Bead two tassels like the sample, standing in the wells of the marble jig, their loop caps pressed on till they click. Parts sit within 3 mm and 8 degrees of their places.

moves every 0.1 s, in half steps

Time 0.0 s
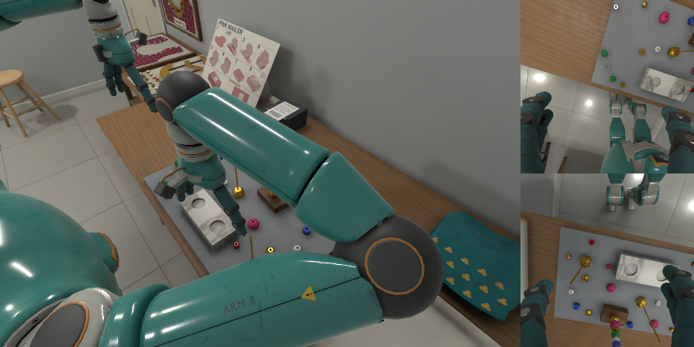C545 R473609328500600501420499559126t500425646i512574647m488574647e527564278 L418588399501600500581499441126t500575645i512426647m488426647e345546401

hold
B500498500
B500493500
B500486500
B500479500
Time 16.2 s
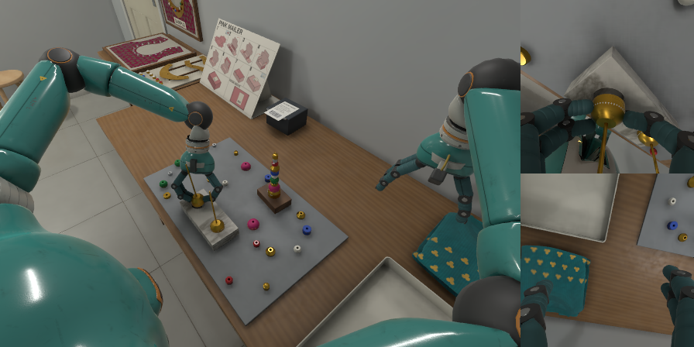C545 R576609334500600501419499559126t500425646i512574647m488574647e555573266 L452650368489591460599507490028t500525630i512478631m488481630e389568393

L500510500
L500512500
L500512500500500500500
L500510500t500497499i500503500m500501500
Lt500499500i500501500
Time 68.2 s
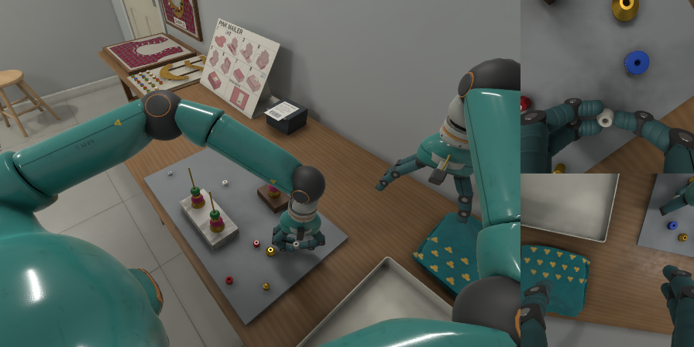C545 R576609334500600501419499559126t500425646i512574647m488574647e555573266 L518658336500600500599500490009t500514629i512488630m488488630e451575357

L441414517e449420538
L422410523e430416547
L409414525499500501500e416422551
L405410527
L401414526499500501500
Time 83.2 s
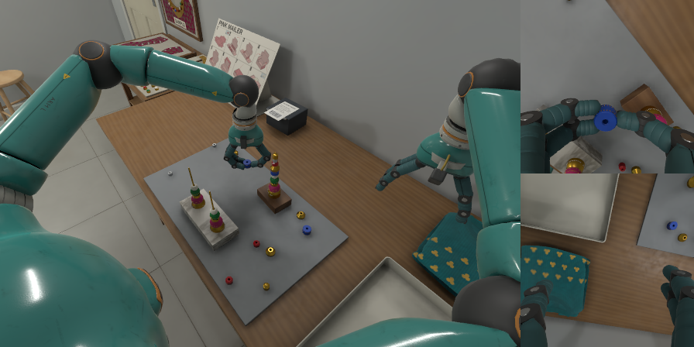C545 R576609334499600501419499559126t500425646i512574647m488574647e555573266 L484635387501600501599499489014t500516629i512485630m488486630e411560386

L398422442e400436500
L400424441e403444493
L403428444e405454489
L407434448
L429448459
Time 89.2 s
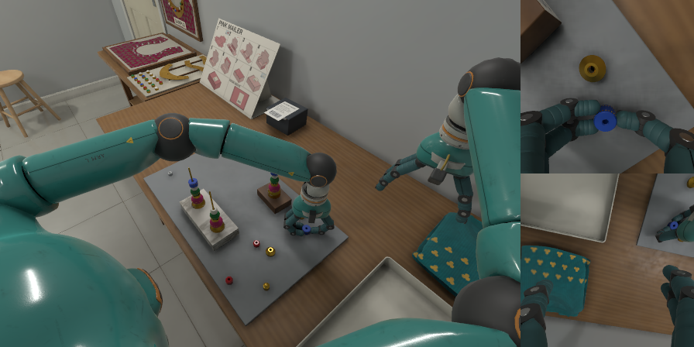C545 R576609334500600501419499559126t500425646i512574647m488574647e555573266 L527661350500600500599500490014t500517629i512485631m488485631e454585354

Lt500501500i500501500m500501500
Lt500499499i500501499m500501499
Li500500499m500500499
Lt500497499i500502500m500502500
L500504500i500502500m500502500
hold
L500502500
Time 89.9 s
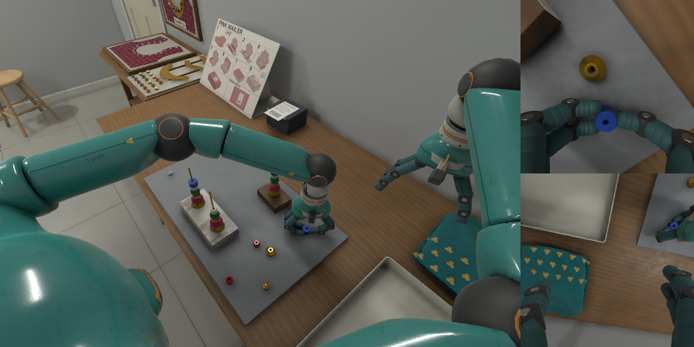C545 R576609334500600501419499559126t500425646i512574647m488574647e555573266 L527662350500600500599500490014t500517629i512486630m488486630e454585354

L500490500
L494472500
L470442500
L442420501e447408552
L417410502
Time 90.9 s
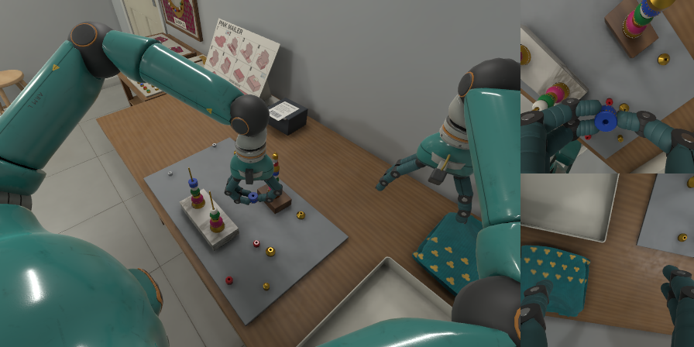C545 R576609334499600501419499559126t500425646i512574647m488574647e555573266 L492628350501600501599499489014t500517629i512486631m488486630e424551374

L387422500e392442521
L395428502e396452513
L421444501e422470508
L449464500e448482504
L476482500499500501500
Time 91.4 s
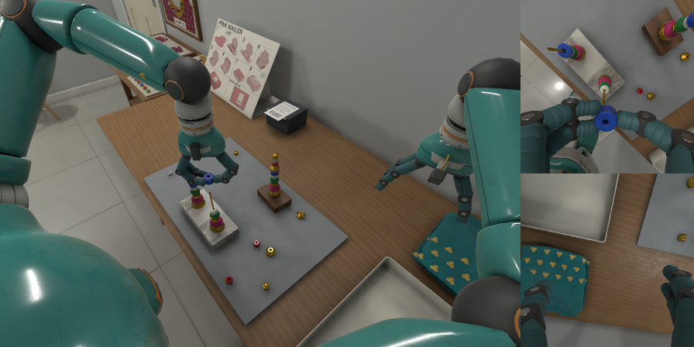C545 R576609334500600501419499559126t500425646i512574647m488574647e555573266 L468612350501600500599499489014t500517629i512486631m488486630e400540377

hold
hold
hold
L500500500
L500502500
L499516499
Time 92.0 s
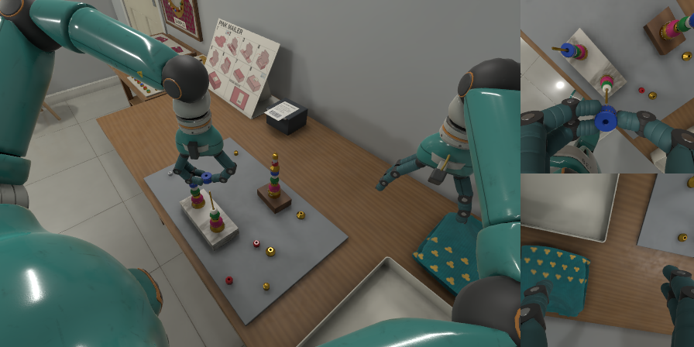C545 R576609334500600501419499559126t500425646i512574647m488574647e555573266 L468611350500600500599500489014t500517629i512486631m488486630e399540377

L500530497
L500534497
L499532499
L499530499
L500532500
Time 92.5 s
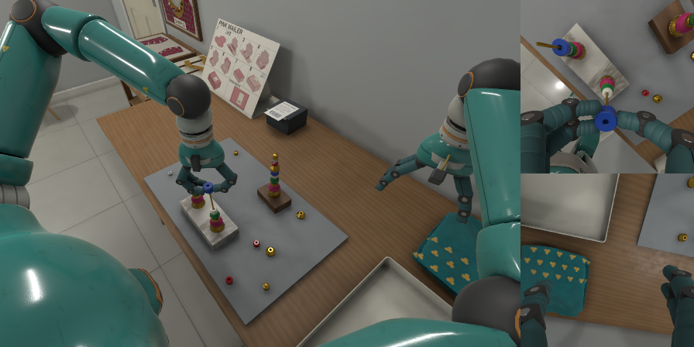C545 R576609334500600501419499559126t500425646i512574647m488574647e555573266 L467620349500600500599500489014t500517629i512486631m488486630e401543379

L500550500
L500568500
L500564500e520520508
L500548500t500498500i500502499
L500524500t500499500i500501500m500501500
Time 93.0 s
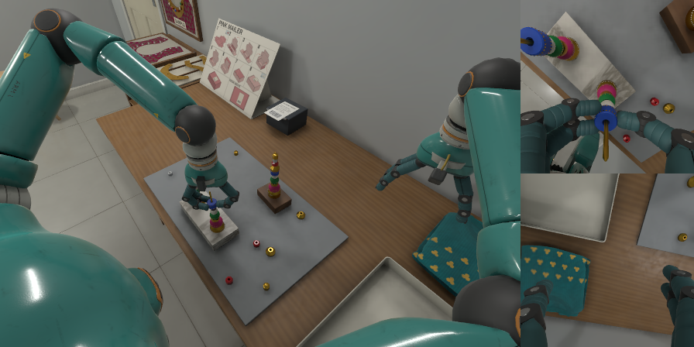C545 R576609334500600501419499559126t500425646i512574647m488574647e555573266 L468634349500600500599500489014t500517629i512486631m488486630e406548381

L500506500t500501500i500499500m500499500
Lt500502500i500498500m500498500
Lt500504500i500496500m500496500
Lt500504500i500496500m500496500
Lt500502500i500496500m500496500
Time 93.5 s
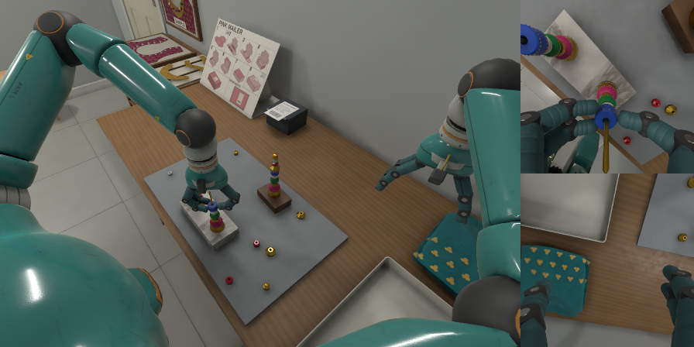C545 R576609334500600501419499559126t500425646i512574647m488574647e555573266 L467635349500600500599500489020t500520629i512483631m488483631e406548381

Lt500501500
L500490500
L500472500
L500444500
L499414501
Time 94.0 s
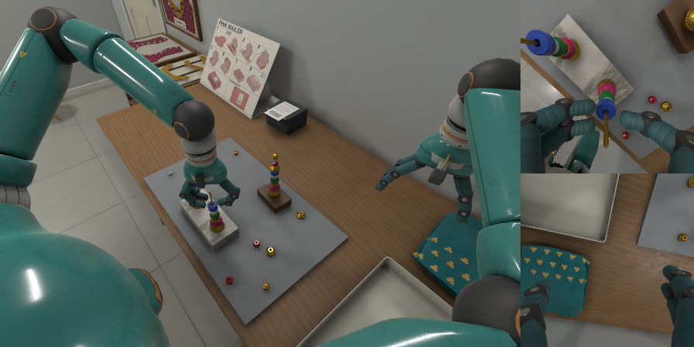C545 R576609334500600501419499559126t500425646i512574647m488574647e555573266 L467628349500600500599500489024t500522629i512480631m488480631e404546380

L504406498500498500500t500501500i500498500m500498500e478464480
L510418495500492500500e492466476
L531462487500476500500e524480476
L557512476500456500500e561492472
L576554467499442501500e590506466
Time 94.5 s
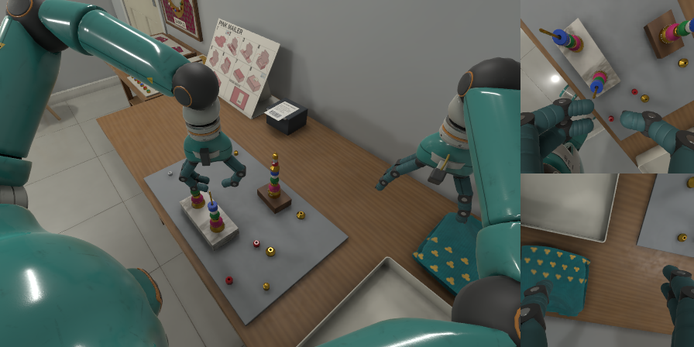C545 R576609334500600501419499559126t500425646i512574647m488574647e555573266 L474615346500600500600500507027t500522629i512478631m488478631e407539374

L583574465500436500500
L583584465500434500500
L580588465501436499500
L573590467501442499500
L564592472501450499500
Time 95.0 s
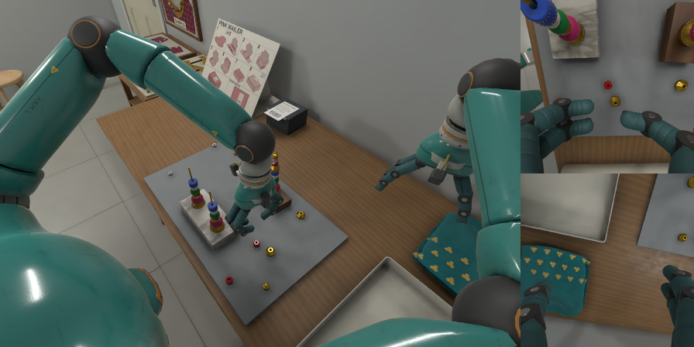C545 R576609334500600501419499559126t500425646i512574647m488574647e555573266 L494634338499600500582501557027t500522629i512478631m488478631e433547363

L544580481500464497500
L524556489500480497500
L508530497
hold
L500502500
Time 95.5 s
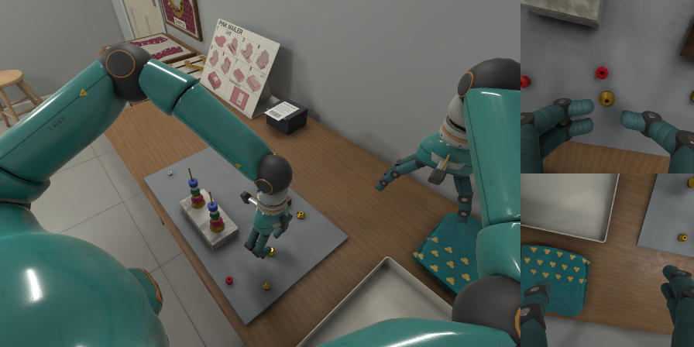C545 R576609334500600501419499559126t500425646i512574647m488574647e555573266 L502649334500600500567500574027t500522629i512478631m488478631e442555359

L500500500500500500500
hold
L500508500e504498493
L500522500e508506494
L501540499
L500554500t500499501i500501500m500501500
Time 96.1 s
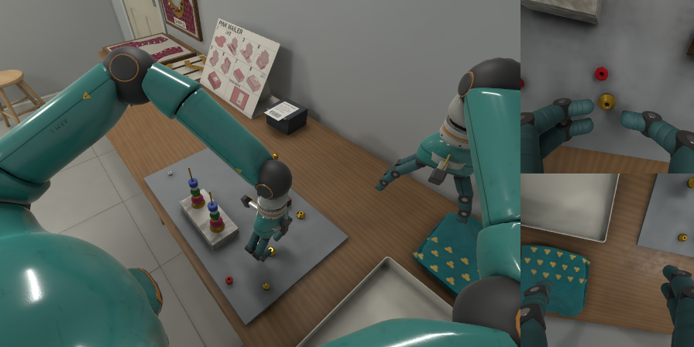C545 R576609334500600501419499559126t500425646i512574647m488574647e555573266 L502654334500600500567500574027t500522629i512478631m488478631e443557359

L500550500t500494501i500505500m500505500
L500534500t500495500
L500518500t500496500i500505500m500505500
Lt500497500i500505500m500505500
Lt500503500i500505500m500505500
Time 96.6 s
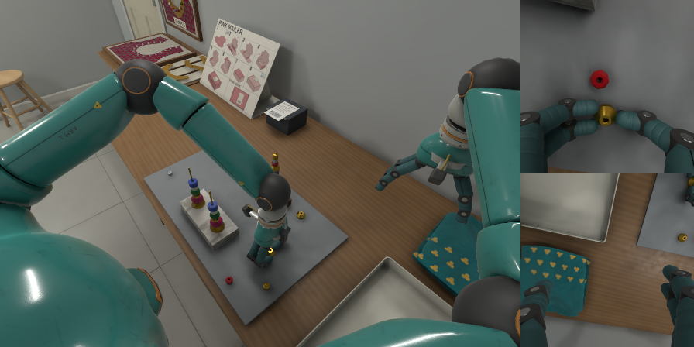C545 R576609334500600501419499559126t500425646i512574647m488574647e555573266 L502661334500600500567500574017t500517630i512483631m488483631e446561358

Lt500502500i500501500m500501500
Lt500499498i500501499m500500499
hold
Lt500496499i500502500m500501500
Lt500497500i500502500
Lm500502500
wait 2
L499496501
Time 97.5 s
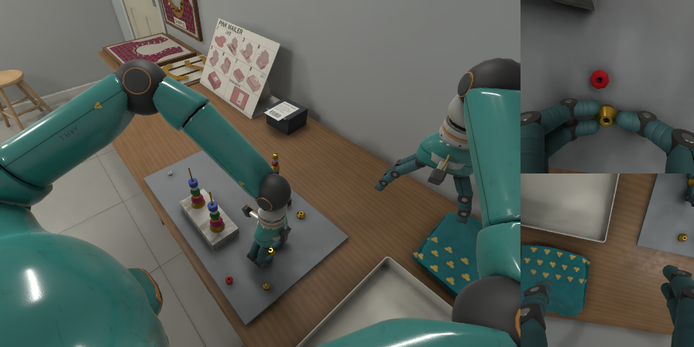C545 R576609334500600501419499559126t500425646i512574647m488574647e555573266 L502662334500600500567500574016t500517629i512484630m488484630e446561359

L499484501
L496458502500502500500
L492430503500508500500
L478410510500518500500
L461398516500530500500
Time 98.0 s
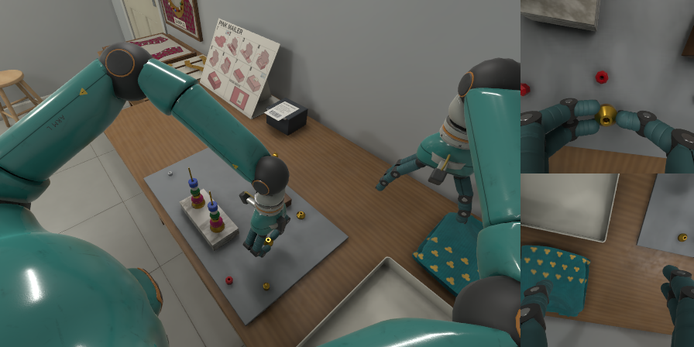C545 R576609334500600501419499559126t500425646i512574647m488574647e555573266 L500648335500600500572500569016t500518629i512484631m488484630e440553361

L446396524500542500500
L435400530499550501500
L427406533500556503500
L422412535500562503500
L422418535499564501500e404476534
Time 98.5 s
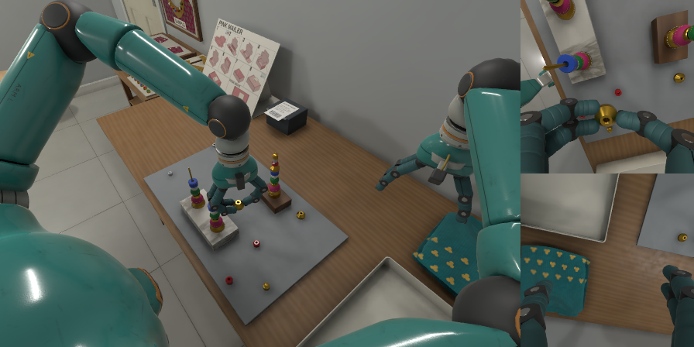C545 R576609334500600501419499559126t500425646i512574647m488574647e555573266 L482622343500600500596500529016t500518629i512484631m488484630e416541371

L422426535499562501500e405484530
L436448528500550503500e425492523
L458476519500534503500
L478494510500518503500
L493500505500506500500
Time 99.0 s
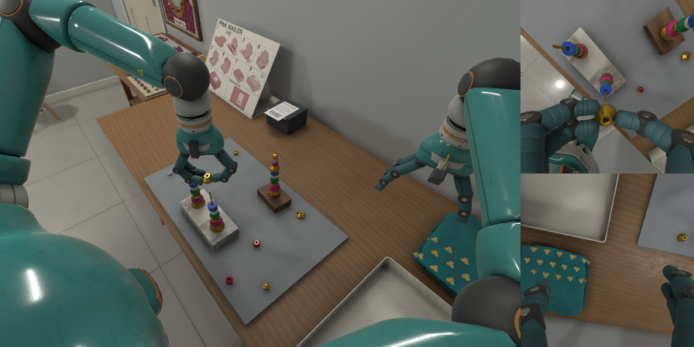C545 R576609334500600501419499559126t500425646i512574647m488574647e555573266 L468610349500600500599500490016t500518629i512484631m488484630e400539377

hold
hold
hold
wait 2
L501500499
hold
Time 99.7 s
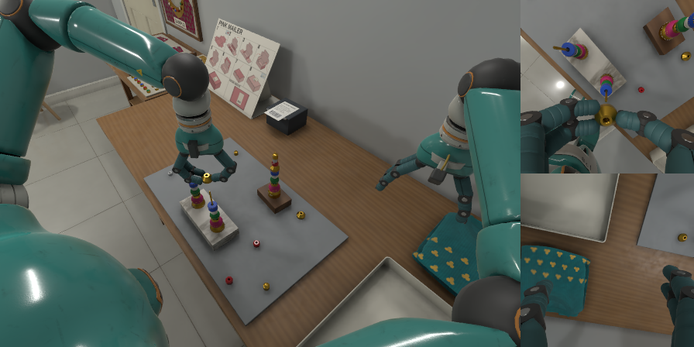C545 R576609334500600501419499559126t500425646i512574647m488574647e555573266 L468610349500600500599500490016t500518629i512484631m488484630e399539377

hold
L500504500
L499516499
L499530499
L499534499
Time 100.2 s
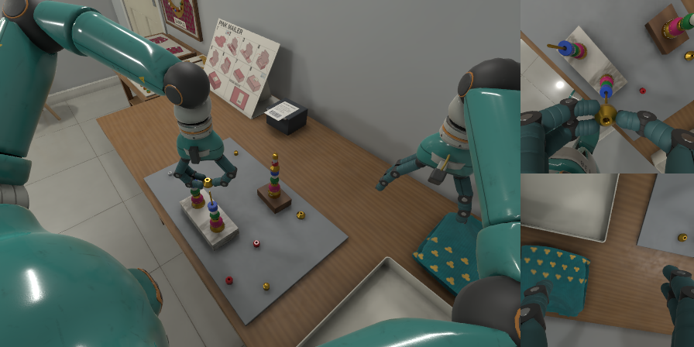C545 R576609334500600501419499559126t500425646i512574647m488574647e555573266 L468615349500600500599500490016t500518629i512484631m488484630e400540377

L499534499
L499530499
L499528499
L500538500
L500550500
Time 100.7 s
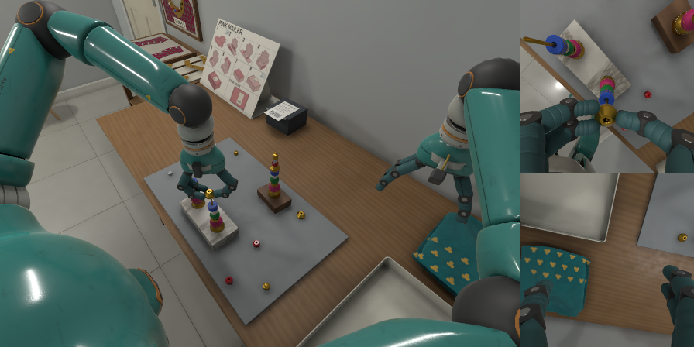C545 R576609334500600501419499559126t500425646i512574647m488574647e555573266 L467624349500600500599500490016t500518629i512484631m488484630e402544379

L500550500e516514504
L500540500t500499499
L500520500t500499500i500501500m500501500
Lt500501500i500499500m500499500
Lt500502500i500497500m500497500
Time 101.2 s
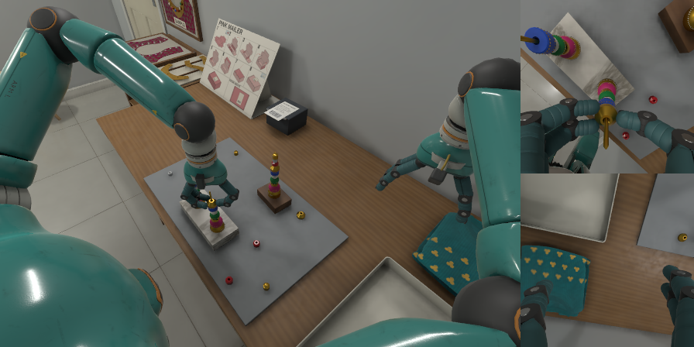C545 R576609334500600501419499559126t500425646i512574647m488574647e555573266 L467631349500600500599500490017t500518630i512484631m488484631e405546380

Lt500504500i500496500m500496500
Lt500505500i500495500m500495500
Lt500503500
hold
hold
L500482500
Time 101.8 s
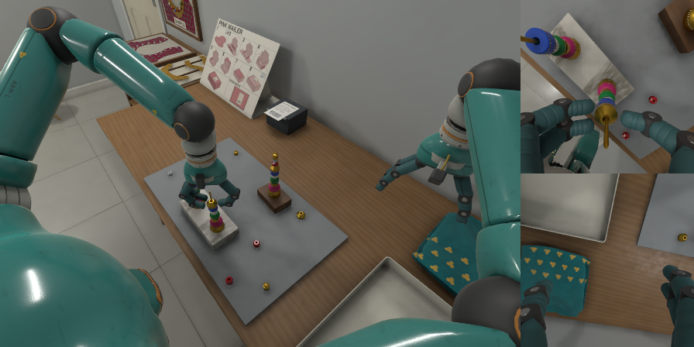C545 R576609334500600501419499559126t500425646i512574647m488574647e555573266 L467631349500600500599500490027t500523629i512479631m488479631e405546380

L500462500
L500434500
L503420500
L523438505500496500500
L547470511500490500500e532490483
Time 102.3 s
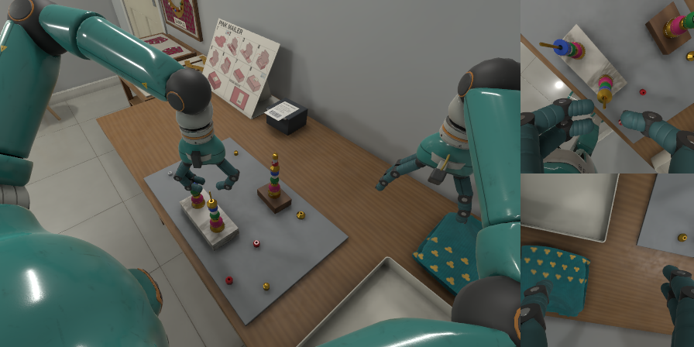C545 R576609334500600501419499559126t500425646i512574647m488574647e555573266 L469615349500600500600500491027t500523629i512478631m488479631e402542378

L580498519499484501500e566504479
L607512525501478501500
L620522528501474501500
L622524527501474499500
L619536527501476499500
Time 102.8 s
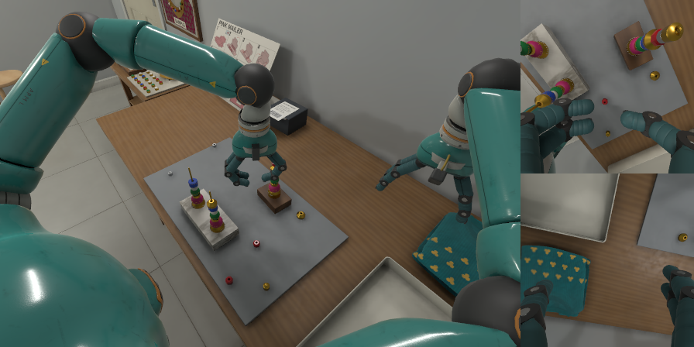C545 R576609334500600501419499559126t500425646i512574647m488574647e555573266 L496618355499600499599501511027t500523629i512478631m488479631e425548371

L613546527501476499500
L602566525501478499500
L589584521503482497500
L564600515503486497500
L542602511501490499500
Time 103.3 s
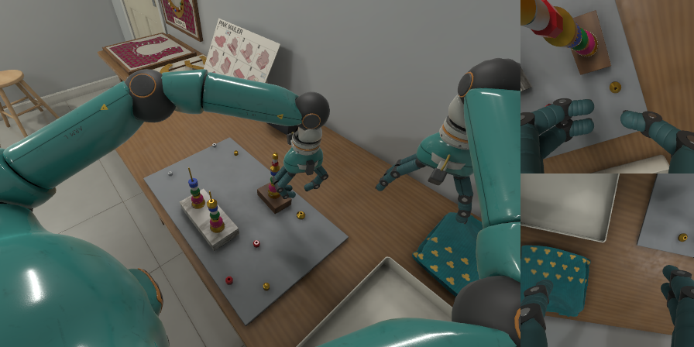C545 R576609334500600501419499559126t500425646i512574647m488574647e555573266 L521637361499600500596501528027t500523629i512478631m488479631e448569360

L522582506
L509554502
L503526500
hold
hold
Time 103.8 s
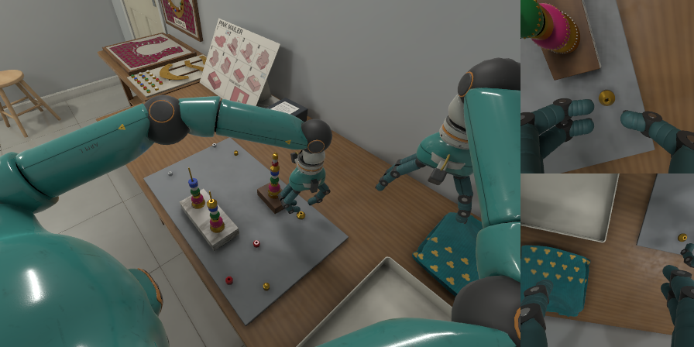C545 R576609334500600501419499559126t500425646i512574647m488574647e555573266 L524649362499600500595501531027t500523629i512478631m488479631e451578358

hold
L499514501
L499530501
L499548501
L500554503t500494500i500505500m500504500
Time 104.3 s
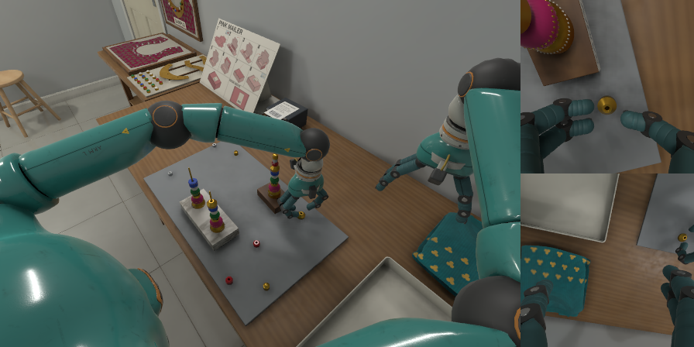C545 R576609334500600501419499559126t500425646i512574647m488574647e555573266 L524657362499600500595501531027t500523629i512478631m488479631e451581358

L499544501t500493500m500505500
L500526500i500505500m500505500
L500512500t500497500i500505500m500505500
Lt500503500i500501500m500501500
Lt500501499i500501499m500501499
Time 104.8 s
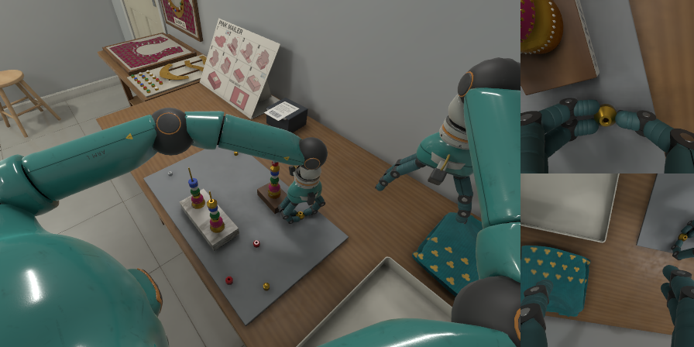C545 R576609334500600501419499559126t500425646i512574647m488574647e555573266 L524661362500600500595500531016t500517629i512484631m488483631e452585358

Lt500499499i500501499m500501499
Lt500497499i500502499m500502499
Lm500502500
Li500502500
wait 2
L500486500
L500464500
L497432500e490450502
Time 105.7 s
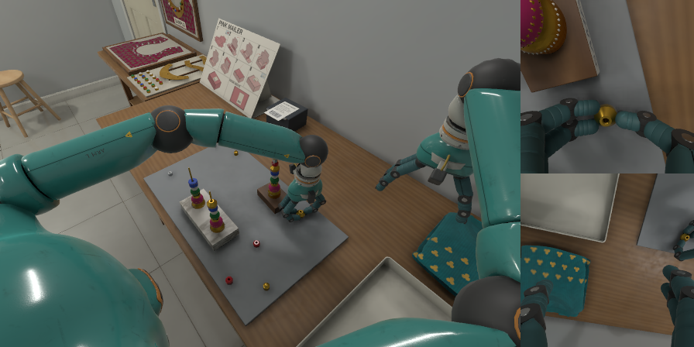C545 R576609334500600501419499559126t500425646i512574647m488574647e555573266 L524658362500600500595500531016t500517629i512484631m488484630e452583359

L492408500
L483384504500504500500
L469376504500506500500
L451374507500508500500
L432384506499510501500
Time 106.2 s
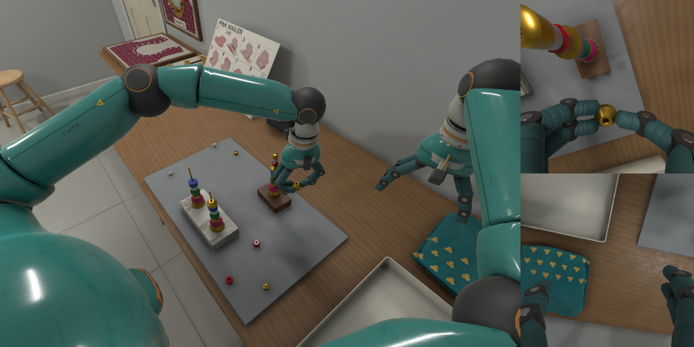C545 R576609334500600501419499559126t500425646i512574647m488574647e555573266 L519632363500600500596500528016t500517629i512484631m488484630e443562363

L411402508499514501500
L394422509499518501500e396424543
L379446511499520501500
L370466512499522501500
L366486513499522501500
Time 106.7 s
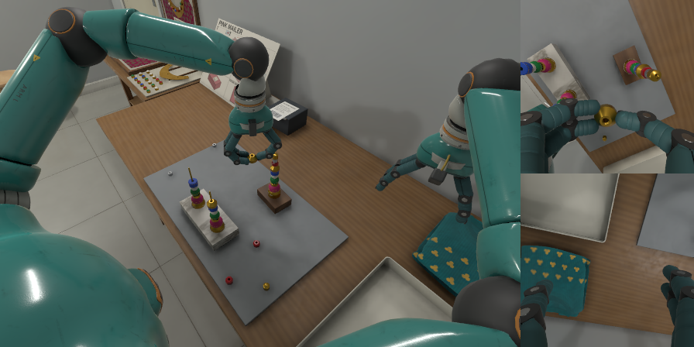C545 R576609334499600501419499559126t500425646i512574647m488574647e555573266 L488610365501600500599499510016t500517629i512484631m488484630e414544375

L365498515499522501500
L366506513499522501500e373498530
L376508511499522501500e381504521
L406506509499516501500
L438506506499510501500
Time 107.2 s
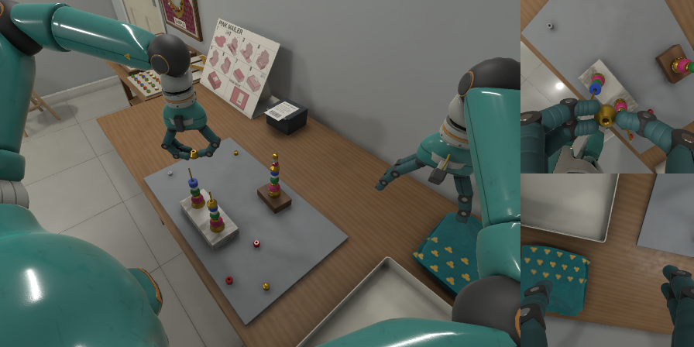C545 R576608334500600501419499559126t500425646i512574647m488574647e555572266 L456610368501600500600499492016t500517629i512484631m488484630e382544382

L470506503
L493502502500502503500
hold
hold
L500516500
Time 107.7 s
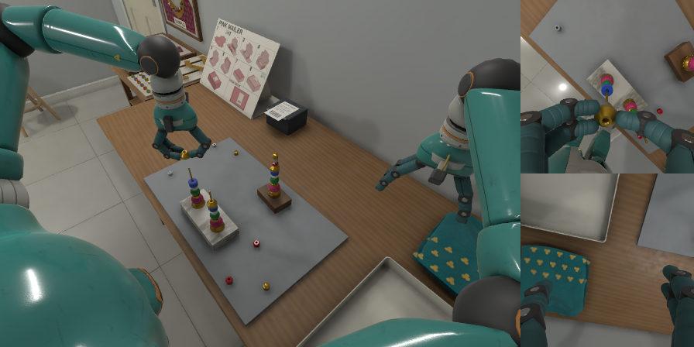C545 R576609334500600501419499559126t500425646i512574647m488574647e555573266 L452610369500600500599500489016t500517629i512484631m488484630e379545383

L500530500
L501536499
L501534499
L500530497
L499528499
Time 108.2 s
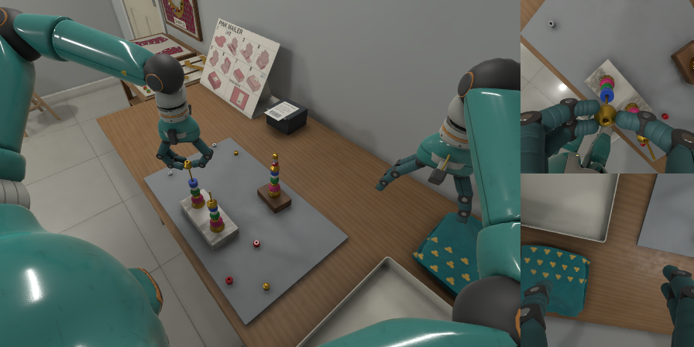C545 R576609334500600501419499559126t500425646i512574647m488574647e555573266 L452619368500600500599500489016t500517629i512484631m488484630e380548384

L500538500e507508504
L500550500e510512507
L500550500e512514508
L500540500t500499500
Li500501500m500501500
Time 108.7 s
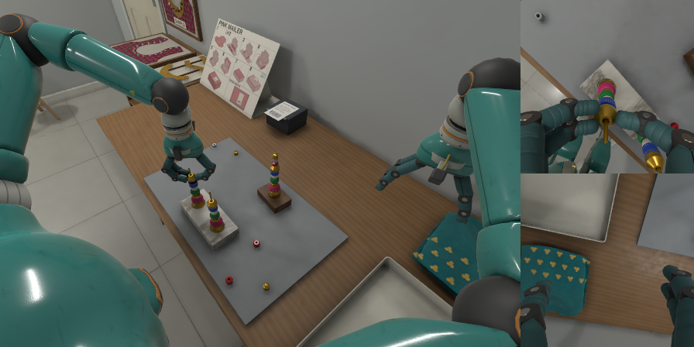C545 R576609334500600501419499559126t500425646i512574647m488574647e555573266 L452630369500600500599500489016t500517629i512484631m488484630e383551386

Lt500501500i500499500m500499500
Lt500502500i500498500m500498500
Lt500504500i500496500m500496500
Lt500504500i500494500m500495500
Lt500503500
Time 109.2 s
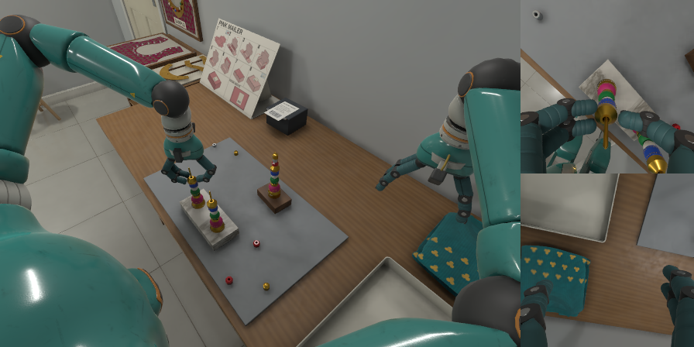C545 R576609334500600501419499559126t500425646i512574647m488574647e555573266 L452631368500600500599500489023t500521629i512481631m488480631e383551386

Lt500502500
Li500499500
L500488500
L500468500t500498501i500501500m500501500
L500438500t500498500
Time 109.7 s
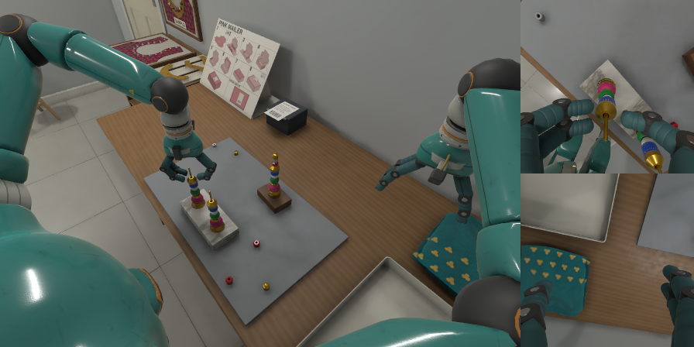C545 R576609334500600501419499559126t500425646i512574647m488574647e555573266 L452628369500600500599500489027t500522629i512478631m488478631e382550386

L500412500t500496499i500503499m500503499
L521420486500498500500t500500499i500501500m500501500e510466480
L551452465500492500500t500498499i500502499m500502499e551468479
L581486444500488500500t500499500i500502500m500502500e591474477
L600508429500486500500t500499500m500501500e616482471
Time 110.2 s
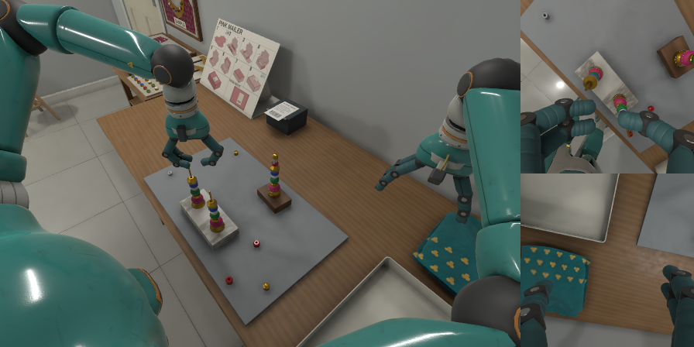C545 R576609334500600501419499559126t500425646i512574647m488574647e555573266 L462612362500600500600500494022t500519629i512480630m488481630e390543381

L607526424500484500500t500499500i500502500m500502500e626492463
L604540424500484500500t500500501i500501500m500501500e624506459
L595562432500486500500t500498499i500502499m500502499e614520461
L581588441500488497500t500499500i500501500m500501500e603534467
L559608459500492497500t500500501i500500501m500500501e584548479
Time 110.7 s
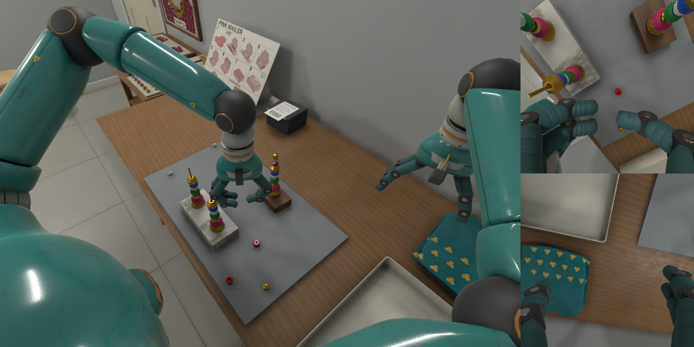C545 R576609334500600501419499559126t500425646i512574647m488574647e555573266 L488626343499600500600501508018t500518629i512483630m488483630e422545371

L536620476500496497500t500501501e566556490
L516606488e547552496
L507574495499498499500e527536500
L501542499
L500516500
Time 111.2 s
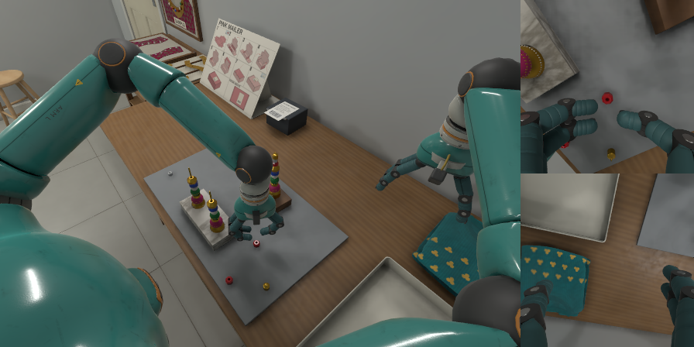C545 R576609334500600501419499559126t500425646i512574647m488574647e555573266 L493648339499600499599501510020t500519630i512482631m488482631e434556369

hold
hold
hold
hold
L501514501
L501530501
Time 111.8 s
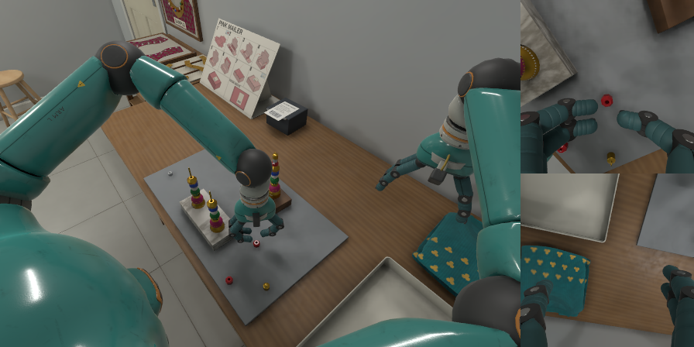C545 R576609334500600501419499559126t500425646i512574647m488574647e555573266 L493650339500600499599500510020t500519630i512482631m488482631e434557369

L500548500501500501500
L500554500t500496500i500505500m500505500
L500544500t500495500
L500528500t500495500i500506500m500505500
Lt500496500i500506500m500505500
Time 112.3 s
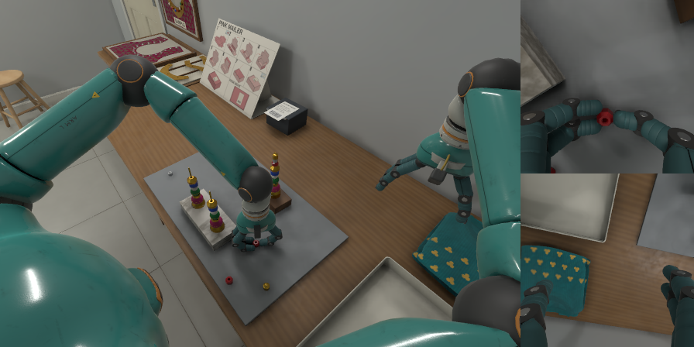C545 R576609334500600501419499559126t500425646i512574647m488574647e555573266 L493661339500600500599500511010t500514629i512487631m488487631e438563369

L500506500t500499500i500505500m500505500
Lt500501500i500501500m500501500
Lt500500499i500501499m500501499
Lt500498499i500501499
Lt500497499i500502499m500502499
L500504500
hold
L500502500
L500488500
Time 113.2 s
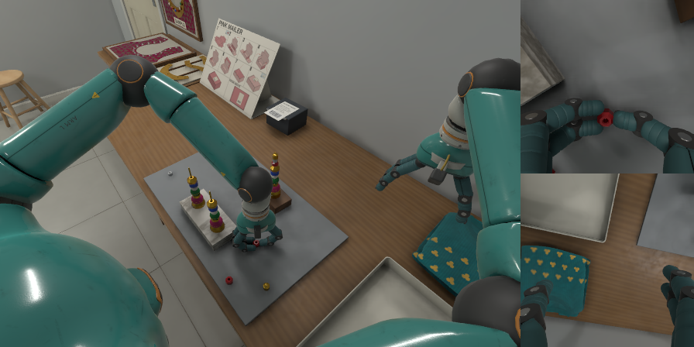C545 R576609334500600501419499559126t500425646i512574647m488574647e555573266 L493661339499600500599501511008t500514629i512489630m488489630e438564369

L499468501
L497434500
L496406502500502500500
L487384505500504500500
L478374510500506500500e443432503
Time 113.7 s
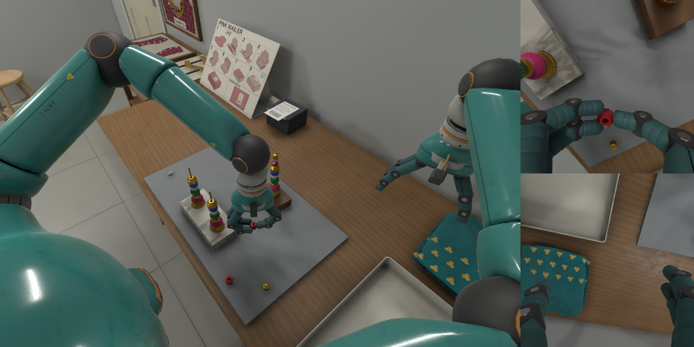C545 R576609334500600501419499559126t500425646i512574647m488574647e555573266 L491639340500600500600500509008t500514629i512489630m488489630e431553370

L460374515500508500500e429434506
L443384521500512500500e417444514
L421410531499518501500e404460526
L407438537499522501500
L421466531500518503500
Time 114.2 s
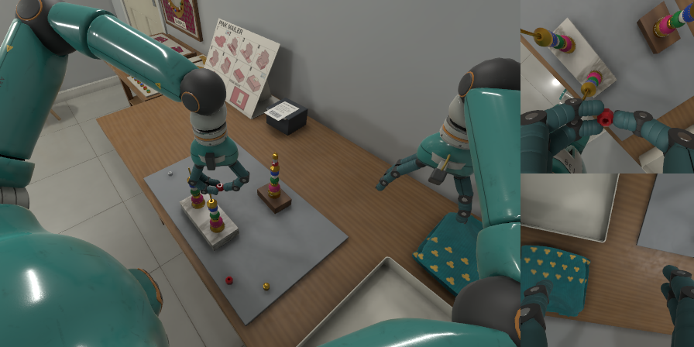C545 R576609334500600501419499559126t500425646i512574647m488574647e555573266 L475615347501600500600499495008t500514629i512489630m488489630e407540375

L447482519500512503500
L476494508
L494498503500502500500
hold
hold
